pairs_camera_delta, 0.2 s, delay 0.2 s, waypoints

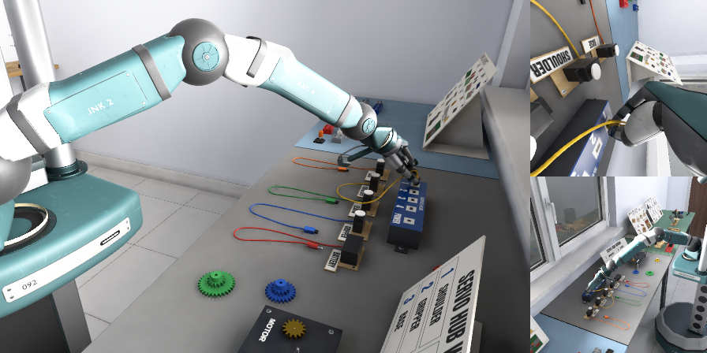R 353 5 892, 60 79 11, 44 -45 78, 0, tips 13 39 123, 15 61 126, 6 45 62. Base. Camera 452, 1 -90 -44

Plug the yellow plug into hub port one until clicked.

position x=+1 y=-1 z=+1 rotation rx=-0.3 ry=-0.1 rz=+0.7 thumb thumb_x=+5 thumb_y=+25 thumb_z=-11 index index_x=+6 index_y=-32 index_z=-15 middle middle_x=+0 middle_y=+0 middle_z=+1 | base forward=+0 left=+0 turn_left=-0.1
